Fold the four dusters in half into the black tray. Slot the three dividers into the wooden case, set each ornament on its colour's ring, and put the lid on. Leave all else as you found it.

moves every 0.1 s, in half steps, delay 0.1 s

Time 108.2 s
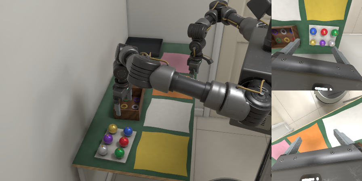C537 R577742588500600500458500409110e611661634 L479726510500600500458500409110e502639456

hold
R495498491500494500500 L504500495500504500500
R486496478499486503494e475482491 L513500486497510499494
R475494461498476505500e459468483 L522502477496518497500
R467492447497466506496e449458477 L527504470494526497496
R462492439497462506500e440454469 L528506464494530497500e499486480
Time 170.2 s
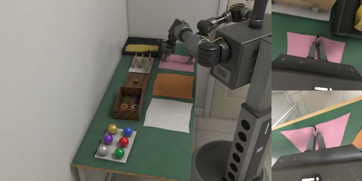C537 R587779687470595508472499404010e662691697 L544779700471595508529501596011e558688639

R502480499 L502478499
R502476499 L502476499
R502476499 L500476500
R500476500 L500476500
R500476500 L499476498
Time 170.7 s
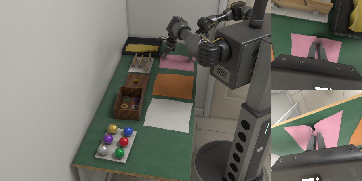C537 R587774687471595509472500404010e662688698 L544774700470595509529500596011e555684638

R500476500 L499476498
R501476497 L502476499
R502482499 L502480499
R500486500 L500486500
L500494500
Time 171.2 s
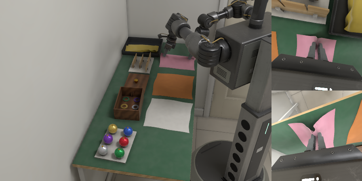C537 R587768687471595509472500404010e663684698 L544768699470595510529500596011e553679638

hold
hold
hold
R502488499501500502500 L500490500500498500500
R502476499 L500476500501498497500
R500462500503502501500 L500462500
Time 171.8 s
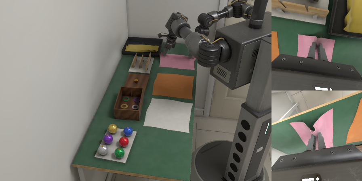C537 R587766687470595509472500404010e664682698 L544766700470595509528500596011e553678638

R499456498e495464498 L499456498502500499500
R499452498504500498500e496456497 L499454498
R501452497 L499452498504500498500
R502452499504500498500 L500452500e485458490
R500450500 L498450501504500498500e492450493
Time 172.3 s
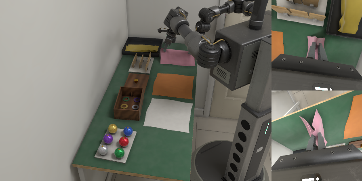C537 R587757687471595511471502404010e663675698 L544757699471595511528498596011e550672636

R500452500504500498500 L500452500e499452494
R502456499 L502456499503500501500
R500462500502500499500 L500460500
R500474500 L500472500502500499500
R500486500
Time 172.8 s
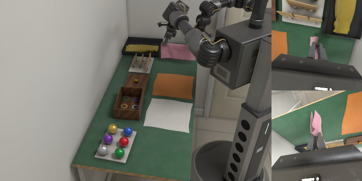C537 R587745687472595513471505404010e662665697 L544745699472595513528495596011e548660634

L500496500
hold
hold
hold
hold
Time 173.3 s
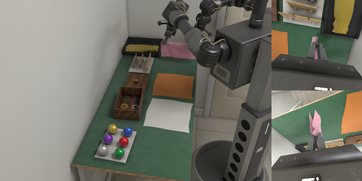C537 R587743687472595513471505404010e662665697 L544744700472595513528495596011e548660634

hold
hold
hold
hold
hold
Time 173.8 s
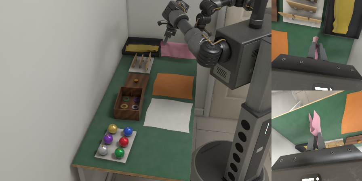C537 R587743687472595513471505404010e662665697 L544744699472595513528495596011e548660634

hold
hold
hold
hold
hold
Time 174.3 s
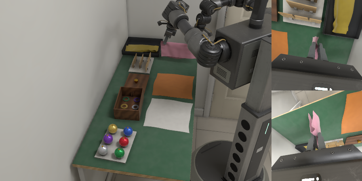C537 R587744687472595513471505404010e662665697 L544744699472595513528495596011e548660634

hold
hold
hold
hold
hold
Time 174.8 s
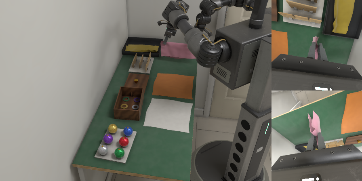C537 R587744687472595513471505404010e662665697 L544744699472595513528495596011e548660634

hold
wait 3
R490494503504500500500 L488494502503500501500
R479488507506498499500 L477488503504498500500
R466482509506496499500 L464480506506498499500
R459480508506496499500 L456478508506496499500
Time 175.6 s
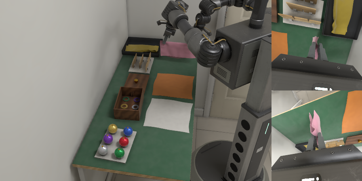C537 R585742687472595515472507404010e661664696 L542743700472595515528493596011e547660633

R455478513508496498500 L453476509506496499500
R455476513508498498500 L453478509506496499500
R455476513508498498500 L455476509508498498500
R455476513508496498500 L454476507508496498500
R455476513508496498500 L452476508508496498500
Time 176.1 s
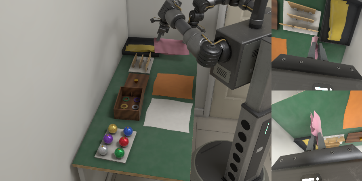C537 R575737690473594520474513404010e651660691 L531737702473594519525488596011e541657630

R455476513508496498500 L452476508508496498500
R456476515508498498500 L455476509509498500500
R457476514509498500500 L455476509509498500500
R465480510507498501500 L463482507506498499500
R474486507504498500500 L475488504504498498500
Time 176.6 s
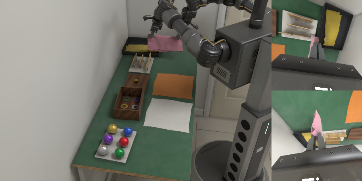C537 R564731694474593525477519405010e641657683 L519731704474593525522481596003e535655627

R487494505 L488494502
R496498502
hold
hold
hold
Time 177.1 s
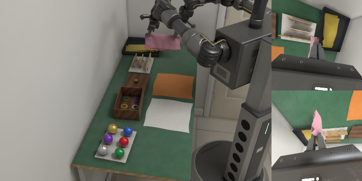C537 R560730695474593527478521405010e638656680 L516730705474593526521479595003e534655626

hold
hold
hold
B502500500
B509500500
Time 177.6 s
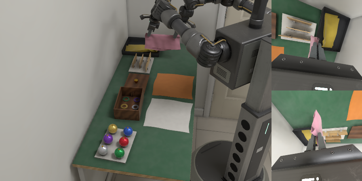C537 R560730695474593527478521405010e638656680 L516730705474593526521479595003e534655626

B520500500
B532500500
B543500500
B550500499
L499502503 B557500499
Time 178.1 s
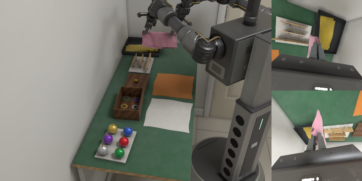C537 R554729706474593527478522405010e632656692 L510729715474593526521479595003e528655637

B560500500
B560500500
B557500500
B553500499
B545500500
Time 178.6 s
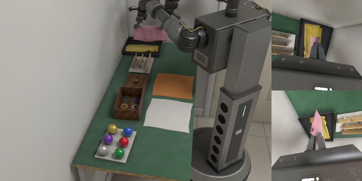C537 R538730737474593527478521405010e614656724 L493730747474593526521479595003e511655670

B536500500
B525500500
B512500500
hold
R503494494
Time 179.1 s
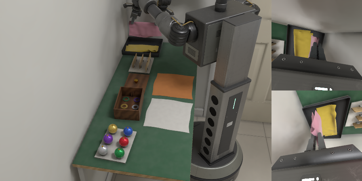C537 R531730750474593526478521405010e609656734 L487730760474593526521479595003e505655680

hold
hold
hold
hold
hold
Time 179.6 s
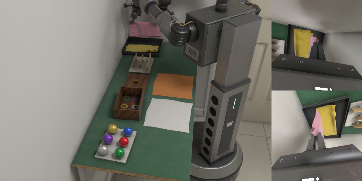C537 R531730749474593527478521405010e609656734 L487730759474593526521479595003e506655680

hold
hold
hold
hold
hold
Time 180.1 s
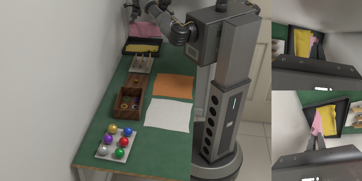C537 R531730749474593527478521405010e609656734 L487730759474593526521479595003e506655680

hold
hold
hold
hold
hold
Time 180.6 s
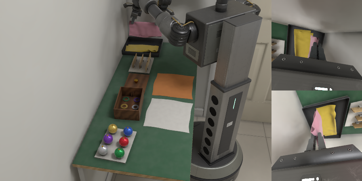C537 R531730749474593527478521405010e609656734 L487730759474593526521479595003e506655680

hold
hold
hold
hold
hold
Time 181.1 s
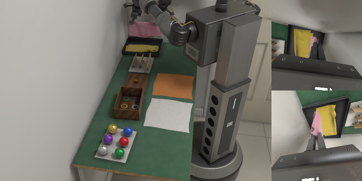C537 R531730749474593527478521405010e609656734 L487730759474593526521479595003e506655680

R500500500 L501500502
R500504509 L500504509502500499500
R499508519502500499500 L499508519504500500500
R496512531504500500500 L496512530504500500500
R495516537508498498500 L495516537507500501500
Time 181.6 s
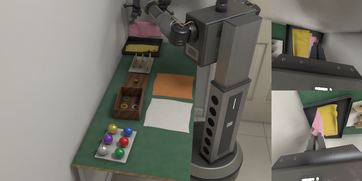C537 R531731751474593527478522405010e609657734 L487731761474593528521478595003e506657681

R496520539509500500500 L496520539509500500500
R498522538509500500500 L498522538509498500500
R498524535509500500500 L499522537509498500500
R502526533509498500500 L502526533509500500500
R503530530509498500500 L503530530510500501500
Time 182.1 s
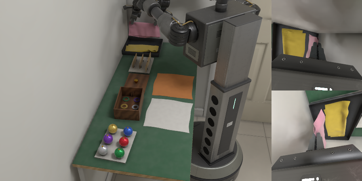C537 R530736760475591534479529407003e607661734 L486736770475591534520471594003e513664686

R505532527509500500500 L504532528510500501500
R505534522509500500500 L504534525509500500500
R504536520509500500500 L504536520509500500500
R505538518507500501500 L504538516507498501500
R503540510505500502500 L503538510
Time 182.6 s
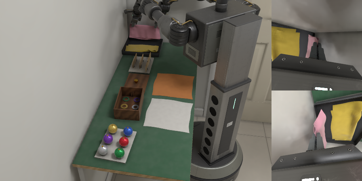C537 R531746767475588540480536409003e607668735 L487745777474588541520464591003e516674688

R499534494 L500536496
R496530480498500501500 L497530481
R494526467 L492526468498500501500
R491524462496500500500e493508492 L491524462496500500500
R491524462494498501500 L492524464494500501500
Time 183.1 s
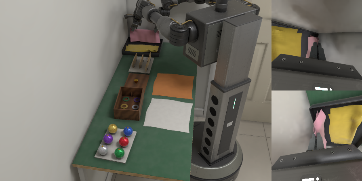C537 R531753763474588540479536409003e606672735 L486753773474588540520464591003e511676686

R494526467494500501500 L493526465494500501500
R495528469494500501500 L494526467
R494528467 L494528467496500500500
R493526465496500502500 L493528465494500501500
R493528465494500501500 L494528467494500501500
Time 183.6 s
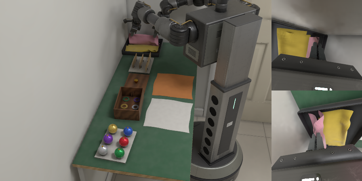C537 R529759755473589536479532407003e604675734 L485759765473589536520468593003e503676682

R494528467494500501500 L494528467494500501500
R495528469494500501500 L494528467494500501500
R494530467494500501500 L492530468494500501500
R492530468494500501500 L492530468494500501500
R492528468495500503500 L494530467494500501500e487506493
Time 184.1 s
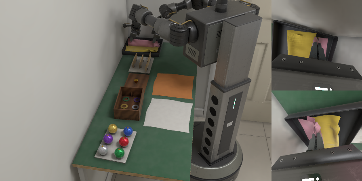C537 R527767747472591532479526406003e603681732 L483767757472591532521474594003e498679679

R494528467495500503500 L494530467494500501500e489504492
R495528469494500501500 L494528467494500501500
R495530469494500501500 L495528469494500501500
R496524475 L496524475
R497516481498500501500 L496516484
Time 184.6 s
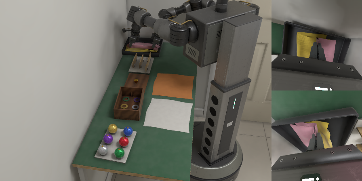C537 R525774739471592527478522405003e601686730 L481774749471592527521479595003e495680677

R499508489 L498506492498500501500
L500502496
hold
hold
hold
R500500500500500500508 L500500500500500500509
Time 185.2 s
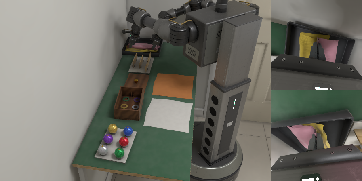C537 R525775737471592527478521405004e600688729 L481775747471592526521480596003e494681676

hold
L500500500
hold
R500498500500500500510 L500498500500500500510
hold
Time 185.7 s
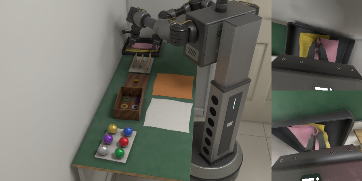C537 R525775737471592527478521405018e600688729 L481775747471592526521480596019e494681676

hold
R500500500 L500500500
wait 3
R498488492498500501503 L500486491502502499500
R499472485e498476501 L499472485
R498454483495500498500 L498452483497502499500
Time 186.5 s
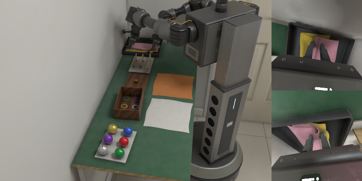C537 R525774737471592526478520405025e600688729 L481774746471592527522479595022e494681675

R500442487494500497500 L500444487493500499500
R502438499492500498500 L504438500493500499500
R508440511491500500500 L508440511491500500500
R514442522491500500500 L514440522491500500500
R517442527491500500500 L516442525491500500500
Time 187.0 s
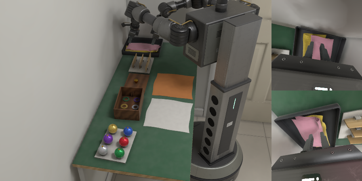C537 R525760736472594521479515403025e601679731 L481760746472593522522484596022e493672674

R518444529493500499500 L519444526493500499500
R519444531493500499500 L518444529493500499500
R519446531494500501500e526460518 L519444531494500501500
R518450529494500501500 L518448529494500501500
R516458525496500500500 L515458524494500501500
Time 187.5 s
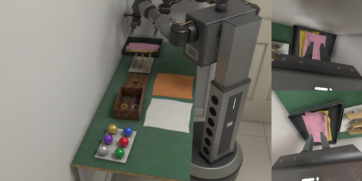C537 R530746743471595515479509403025e608670736 L486746753472595516522490597022e505665682

R509470518496500500500 L511470517
R505484509 L505484509
R499494503
hold
hold
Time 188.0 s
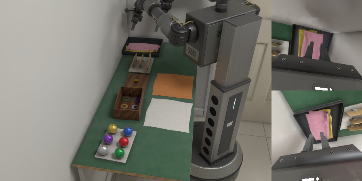C537 R531741746471595513479507403025e611665738 L487741756471595514522492597022e513664686

hold
B498500501
B491500504
B481500508
B470500513
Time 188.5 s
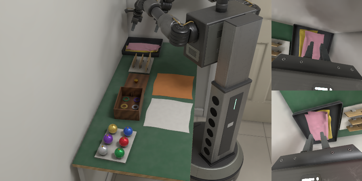C537 R531742744471595512479506402025e611665737 L487742753471595514521493597022e514664684

B461499517
B453499521
L500498496 B446499522
B440499524
B437498527
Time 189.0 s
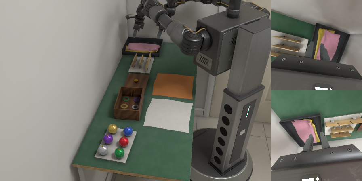C537 R535741716470595510486506401025e615665717 L490741722471595512515492599022e520664658

L501496497 B434498528
R500498496 B432498527
B431498527
B433498527
B438499525
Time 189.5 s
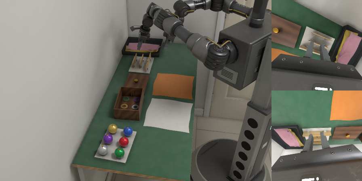C537 R544741675469595507497507400025e623665685 L499741676469595509504492600022e535664617

B442499523
B448499522
B456499519
R499500503 L500502504 B465499515
B474499511
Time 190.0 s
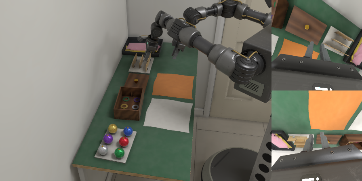C537 R554741644469595505505507400025e632665660 L509741641469595506496492600022e551664584

B484500506
R498504505 B493500502
L499502503
L498502501
hold
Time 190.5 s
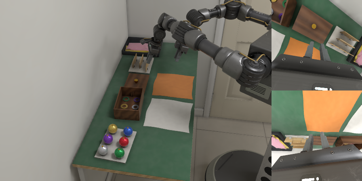C537 R556741639469595504507507400025e635665653 L512741636469595506494492600022e556664576

hold
hold
hold
hold
R510512493500504500535 L510512497497504499538
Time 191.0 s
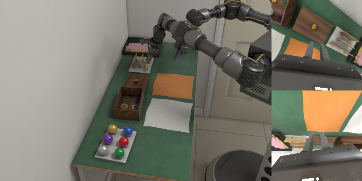C537 R556741638469595504507507400025e635665653 L511741635469595506494492600022e555664576

R521526480498508501500 L522526495496508500500
R535540468497514499500 L534540491496512500500
R540548465496516500500 L539548493496516500500
R544554463496518500500 L543554491496518500500
R544556460496520500500 L544556490496518500500
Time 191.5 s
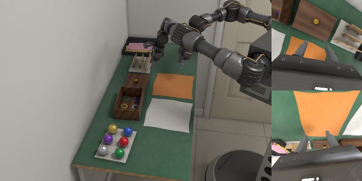C537 R563749632469595505497504400060e636670656 L518749634469595505503496600060e553666574

R543556461496520500500 L544556490496518500500
R540558460496518500500 L544558490496520500500
R537560464496516500500e499540498 L541560492496518500500
R533566469496514500500 L536566492497514499500
R520572482 L524572494497508499500
